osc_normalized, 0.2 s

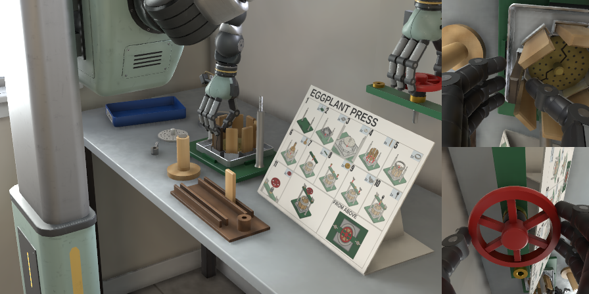R 583 -323 363, 0 0 -100, -100 0 0, 93, tips 0 -57 145, 23 48 147, 0 54 146, -23 50 147. L 438 224 106, -16 -1 -99, 99 5 -16, 21, tips 0 20 144, 23 -18 146, 0 -18 146, -23 -18 146. Base. Camera -488 -1219 780, 50 77 -39, 84 -54 0

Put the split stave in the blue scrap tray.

[0.000, 0.000, 0.000, 0.000, 0.000, 0.000, -0.24, 0.000, 0.000, 0.000, 0.000, 0.000, 0.000, 0.000, 0.000, 0.000, 0.000, 0.000, 0.000, 0.001, 0.000, -0.030, 0.000, 0.000, 0.000, 0.81, 0.000, -0.012, 0.000, 0.000, 0.009, 0.000, 0.000, 0.013, 0.000, 0.000, 0.009, 0.000, 0.000, 0.000, 0.000]
